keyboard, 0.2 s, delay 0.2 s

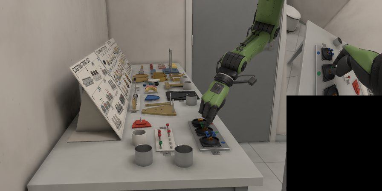R 211 352 830, -22 96 17, -61 0 -79, 0, tips 15 35 125, 16 56 126, 7 45 65, -10 42 58. Base. Camera 406, -1 28 96, 100 4 0

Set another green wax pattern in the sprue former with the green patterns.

> f1
